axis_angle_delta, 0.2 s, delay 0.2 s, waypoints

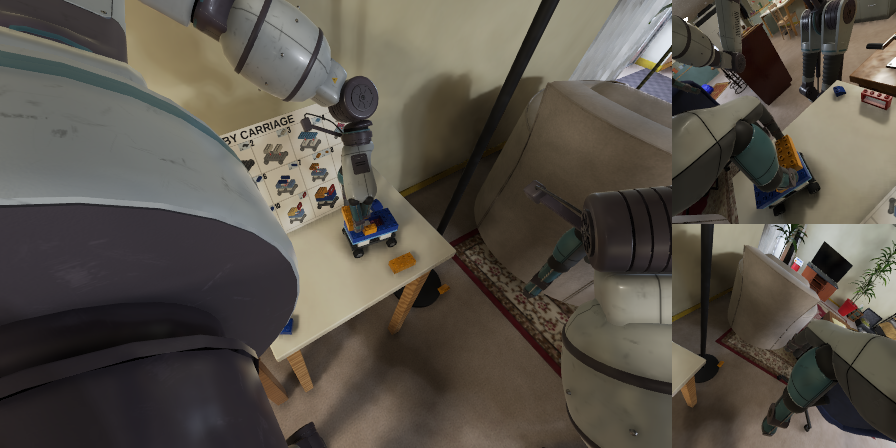R 596 73 1000, 0 0 -100, 100 0 0, 119, tips 21 -14 152, 30 130 154, 6 130 155. L 413 426 892, -1 1 -100, 28 96 1, 37, tips 21 -19 153, 21 -96 154, 9 -56 79. Base. Head 58 53. Camera 143 63 1456, 31 51 -80, 85 -52 0

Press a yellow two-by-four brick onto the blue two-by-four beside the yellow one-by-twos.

right position: 0.0 0.0 0.0; index: 0.0 0.0 0.0; middle: 0.0 0.0 0.0
left position: 0.8 -0.1 -1.3; rotation: -0.04 -0.09 0.99 4.8; gripper: 2.1; thumb: 0.2 -3.0 -0.6; index: 0.4 2.9 -0.6; middle: 0.0 0.1 0.1
base: 0.0 0.0 -0.1
head: -0.2 0.1
